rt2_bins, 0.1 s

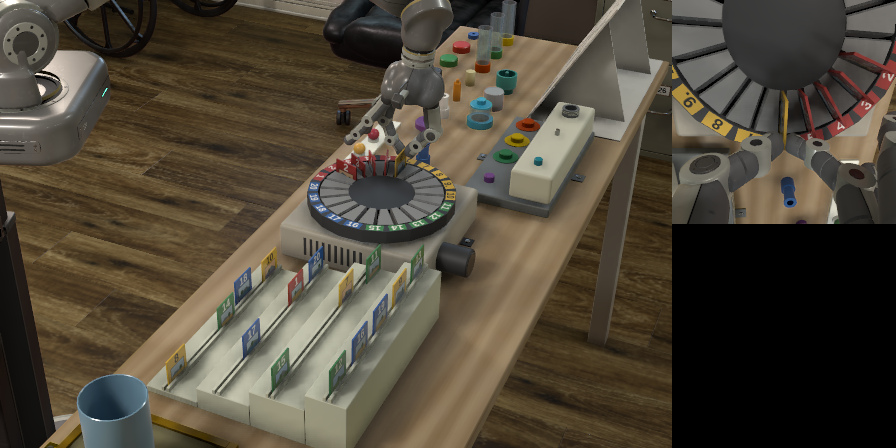R 683 248 143, -9 4 -100, -93 37 10, 0, tips 0 -12 175, 30 103 174, 0 9 177, -30 94 176. Base. Camera 678 -1537 1104, -6 84 -54, 100 7 0

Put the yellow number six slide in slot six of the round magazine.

0 128 128 126 128 128 128 255 128 128 128 128 128 128 128 128 128 128 128 128 128 128 128
